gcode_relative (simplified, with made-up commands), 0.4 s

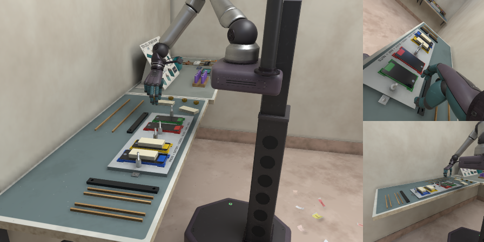R 428 14 98, 0 1 -100, -11 99 1, 56, tips 15 11 124, 24 82 126, 6 82 125, -10 40 66, -21 39 59. Base. Camera -136 1280 573, 30 -87 -39, -94 -33 1

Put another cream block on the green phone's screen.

G91 G1 X30.5 Y-103.7 Z-5.1 A0.3 B0.0 C-0.5 S56.6
